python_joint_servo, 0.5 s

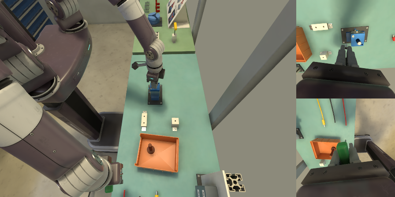R joints 45 25 31 93 0 31 -143, 336 -462 1093, 0 0 -100, -99 -13 0, 24. L joints -29 51 17 79 0 34 14, 463 -37 1022, -1 1 -100, 26 96 0, 9. Torso joints 904. Base. Camera 479 -482 1602, -7 53 -85, 100 4 -6
right.servo_j([0.781, 0.430, 0.541, 1.629, 0.001, 0.542, -2.488])
right.gripper.move(0.024)
left.servo_j([-0.509, 0.897, 0.290, 1.373, 0.002, 0.593, 0.241])
left.gripper.move(0.009)
torso.move(0.904)
base.move(0.000, 0.000, 0.000)

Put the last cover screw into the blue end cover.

right.servo_j([0.783, 0.432, 0.540, 1.626, 0.001, 0.544, -2.490])
right.gripper.move(0.000)
left.servo_j([-0.346, 0.935, 0.315, 1.357, -0.013, 0.546, 0.344])
left.gripper.move(0.000)
